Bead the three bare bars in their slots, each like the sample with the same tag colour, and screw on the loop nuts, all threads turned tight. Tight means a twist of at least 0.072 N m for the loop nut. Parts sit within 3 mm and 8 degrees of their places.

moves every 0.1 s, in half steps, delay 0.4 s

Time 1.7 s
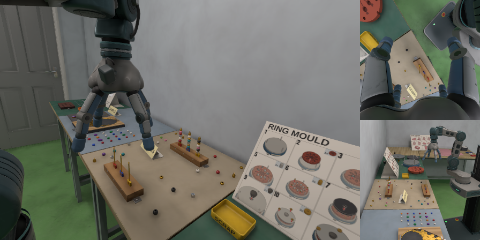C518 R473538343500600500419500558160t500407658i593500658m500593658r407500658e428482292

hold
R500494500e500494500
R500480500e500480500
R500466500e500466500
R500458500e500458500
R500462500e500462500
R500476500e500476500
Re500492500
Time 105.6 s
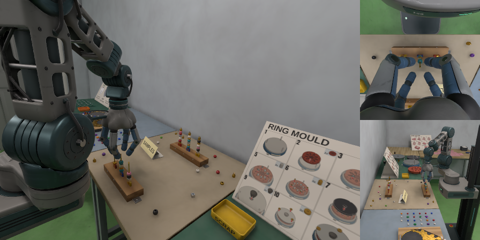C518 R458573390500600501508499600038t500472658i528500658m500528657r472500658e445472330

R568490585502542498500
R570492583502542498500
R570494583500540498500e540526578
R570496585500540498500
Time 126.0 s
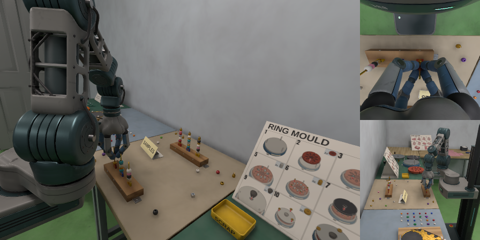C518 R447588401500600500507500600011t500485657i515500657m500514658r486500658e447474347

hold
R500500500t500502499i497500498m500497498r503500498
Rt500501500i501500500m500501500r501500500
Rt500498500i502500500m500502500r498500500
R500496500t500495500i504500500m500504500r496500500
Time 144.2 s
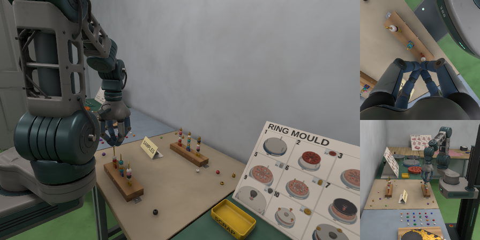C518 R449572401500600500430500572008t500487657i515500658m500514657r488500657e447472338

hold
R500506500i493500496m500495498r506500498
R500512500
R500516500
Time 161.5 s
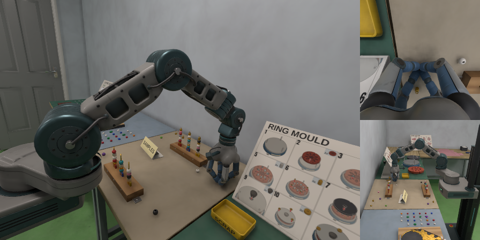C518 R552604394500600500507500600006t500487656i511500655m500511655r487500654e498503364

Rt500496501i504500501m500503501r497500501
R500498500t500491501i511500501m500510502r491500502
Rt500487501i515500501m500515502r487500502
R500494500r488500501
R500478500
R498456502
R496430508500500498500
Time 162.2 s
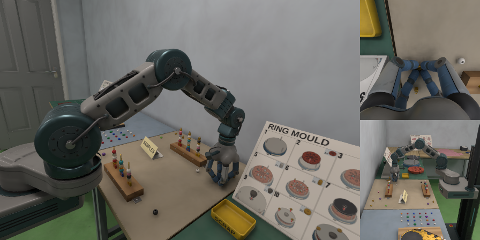C518 R552604394500600500507500600018t500480657i518500657m500517657r482500657e498503364

R493414518502498498500m500501500
R486408535
R480414551502498500500
R473426569500498498500
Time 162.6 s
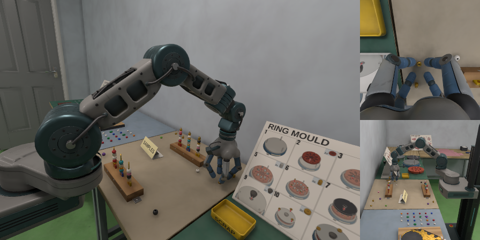C518 R552597394500600500508500600036t500472657i527500657m500527658r472500657e497500363

R468436579500498498500
R466450588502498498500e482496537
R464464592
R464478594502498500500
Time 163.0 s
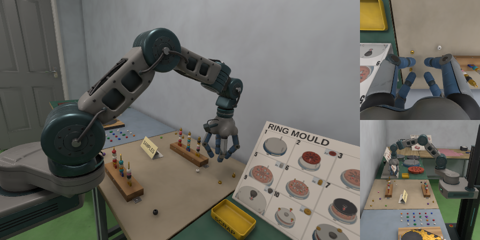C518 R549579403501600502506498600037t500472657i527500657m500528658r472500657e491492364

R461490598
R461498598502498498500
R461502598
R461504600502498498500
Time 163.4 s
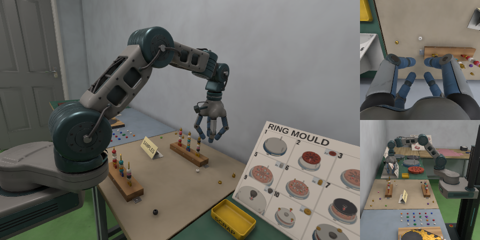C518 R541568424503600503505497600037t500472657i527500657m500528658r472500657e486490375

R461508600502498498500
R461510598502498498500
R461512596502498498500e487530565
R461514598504498496500e485532565
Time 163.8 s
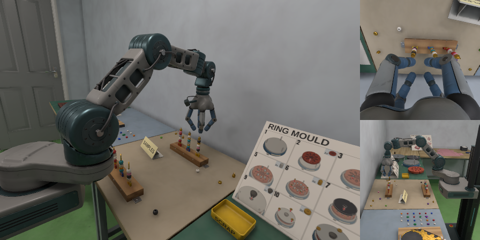C518 R533568443504600504504496600037t500472657i527500657m500528658r472500657e484492385

R461516598
R461520596502498498500
R461524596502498498500
R463528596502498496500
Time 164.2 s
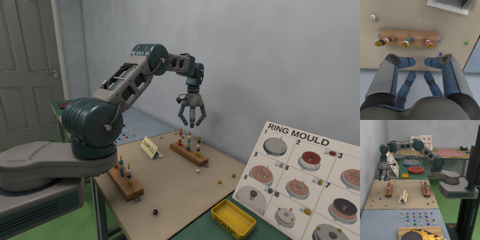C518 R524571466505600505502494600037t500472657i527500657m500528658r472500657e480499403

R464532594
R464540592502498496500
R466548588504498496500
R470554577
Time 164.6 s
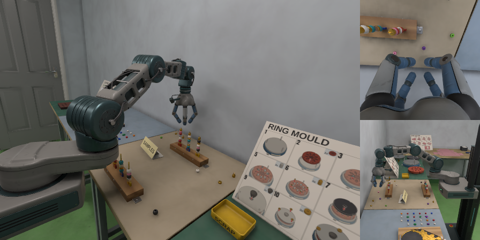C518 R516576487506600507501493600037t500472657i527500657m500528658r472500657e476507420

R475560563504498498500
R484558543502498496500
R495548522502498496500
R500532508
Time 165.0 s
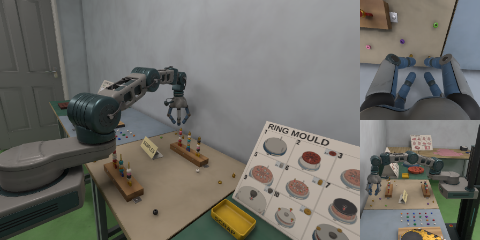C518 R508586505507599508500492600037t500472657i527500657m500528658r472500657e470520437

R502518502
hold
hold
hold
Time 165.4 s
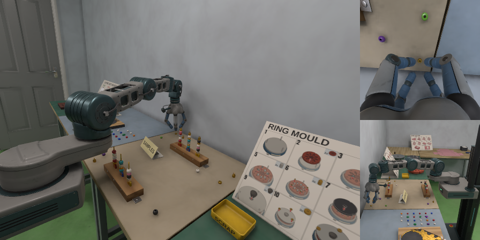C518 R506595511509599509498491600037t500472657i527500657m500528658r472500657e467527442

R502500498
hold
hold
R500500500t500505500i496500500m500495500r504500500
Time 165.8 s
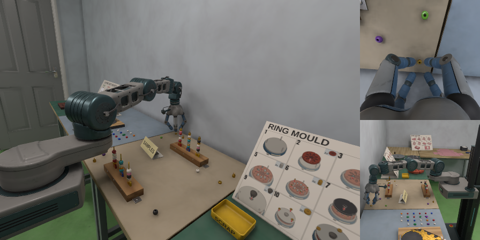C518 R506597512509599509498491600037t500472657i527500657m500528658r472500657e467528442

R500502500
Rt500505500m500495500r504500500
Rt500505500i496500500m500495500r504500500
Ri496500500m500496500r504500500
Rr504500500
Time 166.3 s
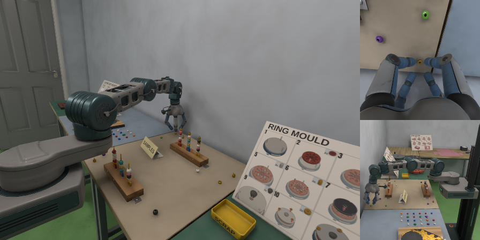C518 R506597512509599509498491600035t500473657i527500657m500527658r472500657e467528442

R500502500t500499500i499500500m500500499r501500500
R502512500m500501500
R502522502
R502528502
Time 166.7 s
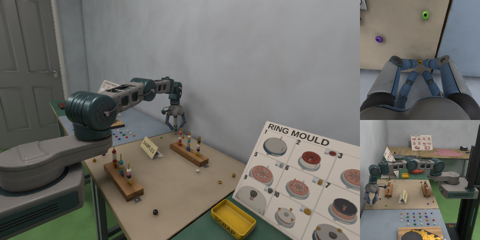C518 R506597512509599509498491600022t500480657i521500657m500521658r478500657e467528442

R502528502
R502518502
R502510500
hold
